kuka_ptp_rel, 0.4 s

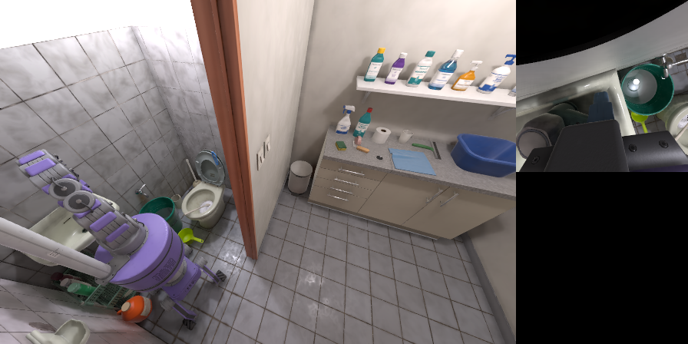R joints 1 15 0 23 4 8 -8, 652 -9 854, 33 2 -94, 5 -100 0, 0. Torso joints 20. Base. Camera -730 -67 1785, 38 -57 -73, -84 -54 -3

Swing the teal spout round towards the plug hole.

PTP_REL {A1 -0.30, A2 -1.25, A3 -0.19, A4 1.79, A5 0.17, A6 -0.04, A7 0.43}
GRIP(0.2)
